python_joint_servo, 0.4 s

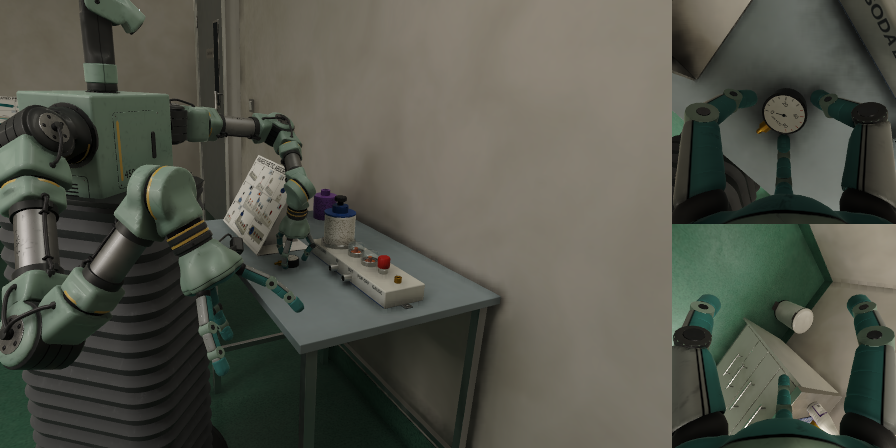R joints 28 34 1 124 102 -152 118, 504 -350 189, 53 0 -85, 70 -56 44, 142, tips 0 -82 147, 71 41 147, -71 41 147. L joints 86 60 -121 116 -132 89 63, 350 366 27, -16 19 -97, 88 48 -5, 70, tips 0 42 146, 36 -21 146, -39 -23 147. Torso joints 405. Base. Camera 740 -914 547, -18 94 -29, 98 21 5
right.servo_j([0.494, 0.595, 0.011, 2.167, 1.772, -2.654, 2.054])
right.gripper.move(0.142)
right.move_thumb(0.000, -0.082, 0.147)
right.move_index(0.071, 0.041, 0.147)
right.move_middle(-0.071, 0.041, 0.147)
left.servo_j([1.505, 1.041, -2.104, 2.028, -2.299, 1.553, 1.097])
left.gripper.move(0.070)
left.move_thumb(0.000, 0.042, 0.146)
left.move_index(0.036, -0.021, 0.146)
left.move_middle(-0.039, -0.023, 0.147)
torso.move(0.405)
base.move(0.000, 0.000, 0.000)

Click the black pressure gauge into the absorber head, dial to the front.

right.servo_j([0.494, 0.596, 0.010, 2.168, 1.773, -2.654, 2.056])
left.servo_j([1.562, 1.192, -2.028, 2.139, -2.272, 1.531, 1.165])
left.move_thumb(0.000, 0.043, 0.146)
left.move_index(0.036, -0.022, 0.146)
left.move_middle(-0.038, -0.022, 0.146)
